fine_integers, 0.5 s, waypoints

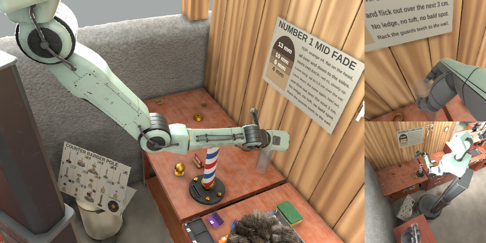R 675 -464 1002, 65 27 -71, 39 -92 0, 32, tips 19 21 149, 20 90 150, 8 54 76, -13 51 68. Base. Camera -323 -575 1836, 68 37 -64, 51 -86 5
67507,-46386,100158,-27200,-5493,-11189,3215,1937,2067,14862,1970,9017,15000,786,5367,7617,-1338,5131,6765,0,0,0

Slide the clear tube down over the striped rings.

59617,-40910,114958,-26692,-6409,-11091,1683,2045,3102,14744,2089,8012,14876,785,5316,7690,-1333,5048,6811,9,4,4
